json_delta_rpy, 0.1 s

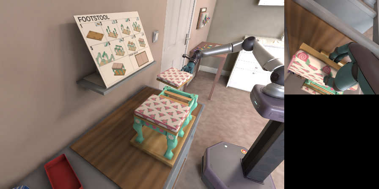R 620 -111 200, 35 93 7, 4 6 -100, 30, tips 14 24 124, 25 69 125, 6 70 125, -10 43 56, -22 42 51. Base. Camera 537 942 659, 30 -78 -55, -93 -37 1

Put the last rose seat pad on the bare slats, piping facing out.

{"arm": {"position": {"x": -10.1, "y": 8.0, "z": 13.3}, "rotation": {"roll": 0.1, "pitch": -0.2, "yaw": -3.4}, "grip": 0.17}}
